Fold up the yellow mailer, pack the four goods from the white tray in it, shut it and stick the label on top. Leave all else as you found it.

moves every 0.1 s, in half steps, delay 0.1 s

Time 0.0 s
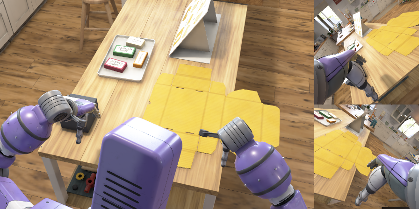C546 R558725423500600500540500592096t515488623i521606624m504606625r487607622e589715349 L447728446500600500460500408096t515512623i521394624m504394625r488393622e381723398

hold
R500494500 L500494500
R500480500e502472493 L499482499e504492502
R499464499e502450487 L499466499e507478502
R500450497e501438486 L500452500501500499500e511468503
R500444500e498438491 L500444500e515464508
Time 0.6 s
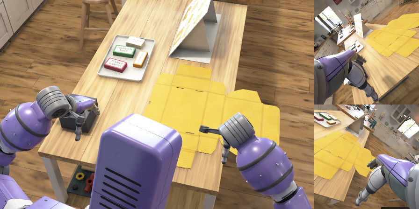C546 R558720422500600500540500592096t515488623i521606624m504606625r487607622e590709348 L447722446500600500460500408096t515512623i521394624m504394625r488393622e382720399

R500452500e496446493 L500450500e511466506
R500458500501500499500e499452493 L500456500e508464503
R500466500e499460493 L500466500e506468500
R500464500e497460494 L500466500e506468500
R500464500e497458494 L501464501e506468500
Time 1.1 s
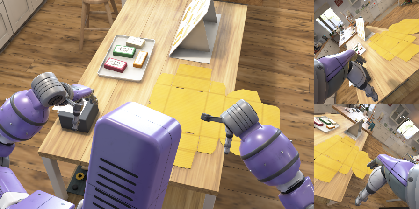C546 R558708422500600501540499592096t515488623i521606624m504606625r487607622e589695346 L447711446501600500460501408096t515512623i521394624m504394625r488393622e385711400

R501462501e497456494 L501462501e507466502
R501464501e497458494 L500464500e506468500
R500472500499500501500e499462493 L500474500e503472497
Re499472493 L500486500499500501500e502482496
L500498500
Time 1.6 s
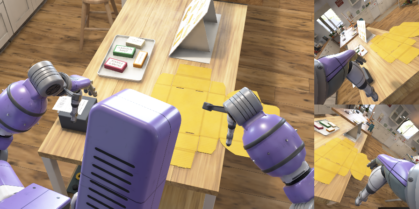C546 R558699422500600500540500592096t515488623i521606624m504606625r487607622e588684344 L447702446500600500460501408096t515512623i521394624m504394625r488393622e386703400

R501502501
L500500500
hold
hold
R497498500501500501500
R491500502501500507500
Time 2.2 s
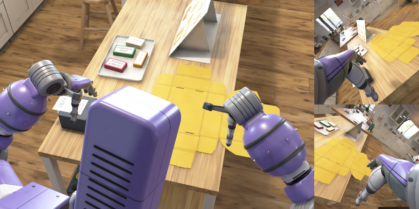C546 R558700423500600500540500592096t515488623i521606624m504606625r487607622e588683344 L447702446500600500460500408096t515512623i521394624m504394625r488393622e386703399

R483504508502500514500e500500500
R473508511505502523500e501504499
R461510514507504534500e505506493
R450508516506506546500e505508493
R441502519506508557500e505512493
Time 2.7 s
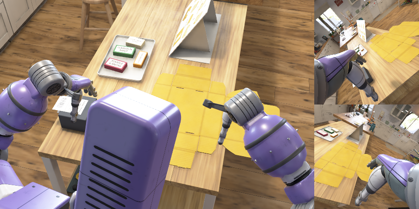C546 R552701425484599503541504591096t515488623i521606624m504606625r487607622e589684343 L447702446500600500460500408096t515512623i521394624m504394625r488393622e386703399

R434498520504510567500e505518493
R430484521503514578500e505518493
R428470522500520589500e505518493
R435456524497524598500e508518488
R448440526491528606500e506520489
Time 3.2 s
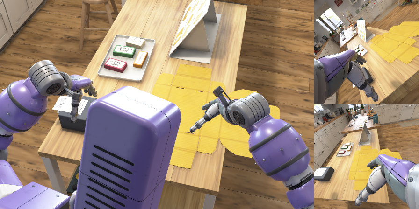C546 R532697431429569512541528587096t515488623i521606624m504606625r487607622e590687342 L447702446500600500460500408096t515512623i521394624m504394625r488393622e386703399

R470426530483532615500e508522485
R495416537479534625500e506524486
R528414542473536630500e505528487
R560416548467538639500e506526483
R590428548462536645500e506524483
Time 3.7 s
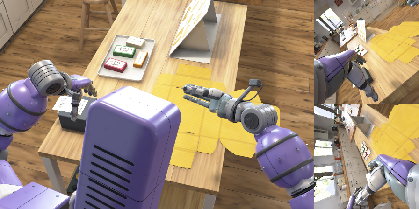C546 R526674440409477535509571569096t515488623i521606624m504606625r487607622e591693339 L447702446500600500460500408096t515512623i521394624m504394625r488393622e386702399

R610450546459534651500
R621476541456528657500
R624506535456522662500
R619536530457518658500
R607564522462516651500
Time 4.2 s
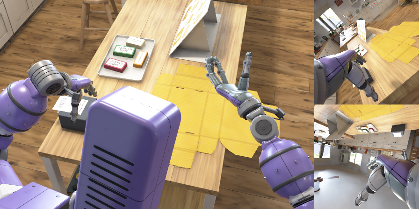C546 R558662453505431572428547550096t515488623i521606624m504606625r487607622e592700336 L447702446500600500460500408096t515512623i521394624m504394625r488393622e386703399

R596588513465518651500e497526494
R579606504466520644500e497522494
R563612494471522635500e497520494
R547620487473526625500e497520494
R531618480475528612500e497518494
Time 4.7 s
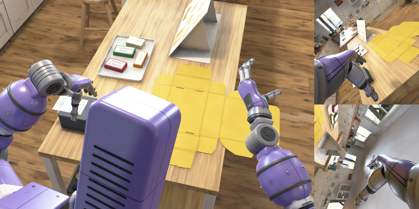C546 R584688456564513576434458562096t515488623i521606624m504606625r487607622e591706334 L447702446500600500460500408096t515512623i521394624m504394625r488393622e386703399

R517612474477530602500e497518494
R506602471477530591500e496516496
R499592469479530578500e497514497
R494576470481528566500e497510497
R493562471483524553500e499506499
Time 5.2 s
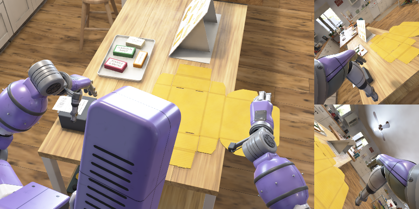C546 R587719448539576552504443582096t515488623i521606624m504606625r487607622e590711333 L447702446500600500460500408096t515512623i521394624m504394625r488393622e386703399

R491548476487520542500e499506499
R494538481489516529500e499506499
R495522488492510518500
R497510494497506508500
hold
